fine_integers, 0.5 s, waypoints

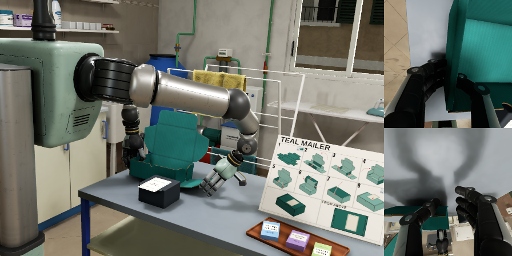R 560 -302 50, -12 57 -82, -99 -11 7, 30, tips 0 -24 145, 23 22 147, 0 23 147, -23 23 147. L 595 72 49, 3 -12 -99, 3 -99 12, 4, tips 0 11 143, 23 -10 146, 0 -11 145, -23 -11 145. Base. Camera -708 -869 639, 86 44 -25, 47 -88 5
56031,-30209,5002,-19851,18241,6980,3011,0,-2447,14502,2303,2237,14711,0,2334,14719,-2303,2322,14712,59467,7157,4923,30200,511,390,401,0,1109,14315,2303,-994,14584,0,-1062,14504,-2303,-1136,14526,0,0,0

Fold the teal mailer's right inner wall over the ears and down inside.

57072,-27558,7730,-22317,11564,3199,3000,0,-2395,14583,2303,2162,14750,0,2346,14713,-2303,2334,14707,58978,6656,3313,31035,186,2062,0,0,-934,13175,2303,175,14090,0,126,14014,-2303,-186,14134,0,9,-2
